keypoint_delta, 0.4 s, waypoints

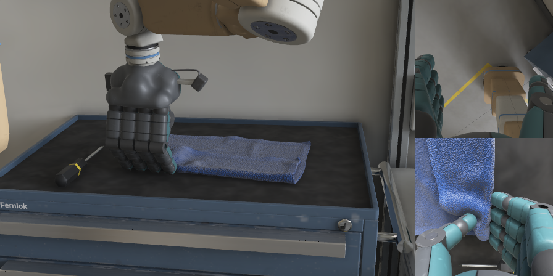R -112 376 1031, 3 100 8, -33 9 -94, 23, tips 0 -27 180, 43 22 183, 14 22 183, -14 22 183, -43 22 183. L -932 310 862, 0 100 0, 82 0 57, 156, tips 0 97 180, 43 -93 183, 14 -93 183, -14 -93 183, -43 -93 183. Camera 407, -1 32 95, 100 3 0

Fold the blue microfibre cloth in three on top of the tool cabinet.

R502501504495501489503499510t500505500i500494500m500494500r500494500l500494500 L500500500500499500500500500
